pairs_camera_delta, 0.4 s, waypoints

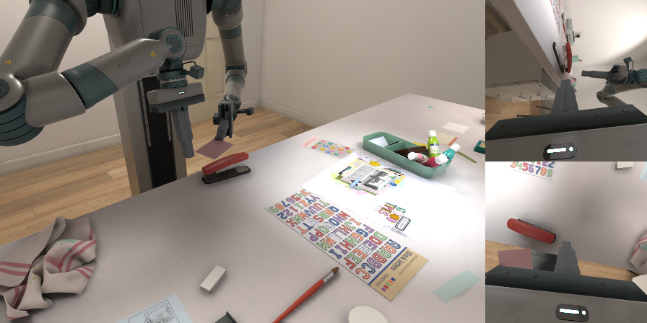R -138 -23 786, 13 93 34, -71 33 -62, 0. L -76 -74 1011, -11 57 -82, 1 -82 -57, 0. Camera 465, 2 -88 -48

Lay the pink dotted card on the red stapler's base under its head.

R: position x=+0 y=+0 z=+0 rotation rx=+0.0 ry=+0.0 rz=-0.1 | L: position x=+85 y=-9 z=+22 rotation rx=+1.8 ry=+0.2 rz=-0.5
